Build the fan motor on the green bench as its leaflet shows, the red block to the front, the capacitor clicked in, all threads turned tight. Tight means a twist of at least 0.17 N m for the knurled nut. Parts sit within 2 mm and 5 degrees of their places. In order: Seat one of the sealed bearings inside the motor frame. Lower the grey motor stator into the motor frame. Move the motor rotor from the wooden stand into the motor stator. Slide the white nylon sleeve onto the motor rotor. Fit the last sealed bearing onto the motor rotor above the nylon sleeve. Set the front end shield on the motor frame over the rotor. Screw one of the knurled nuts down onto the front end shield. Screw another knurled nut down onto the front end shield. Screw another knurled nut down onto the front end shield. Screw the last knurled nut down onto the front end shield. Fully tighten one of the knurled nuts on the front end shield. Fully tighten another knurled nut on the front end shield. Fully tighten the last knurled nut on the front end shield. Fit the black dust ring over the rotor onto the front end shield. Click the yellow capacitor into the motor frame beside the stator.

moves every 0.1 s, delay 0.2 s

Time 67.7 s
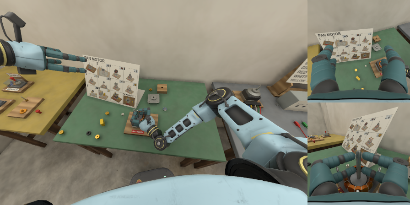C552 R479624333436498577577499564016t519484609i519516609m481515609r481484609e569577312 L427550340535557574590500457112t519566631i519434631m481434631r481566631e384573250

hold
R501500499
hold
hold
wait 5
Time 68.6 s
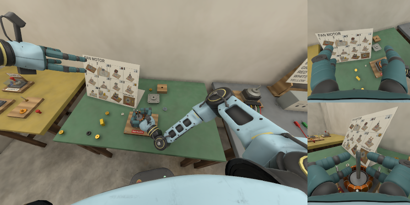C552 R479624333436498577577499564030t519477609i519523609m481523609r481477609e569577312 L427550340535557574590500457112t519566631i519434631m481434631r481566631e384573250

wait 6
R501493499 L505505500500501500500
R501486499 L509512501499502501500t500494500i500506500m500506500r500494500
R503473499 L516526503498504502500t500488500i500512500m500512500r500488500
R506461500 L522540505497506503500t500488500i500512500m500512500r500488500
R517454502499500499500 L527554507497508503500t500489500i500511500m500511500r500489500
R532452504497500498500e542456502 L530565507496510503500t500489500i500511500m500511500r500489500
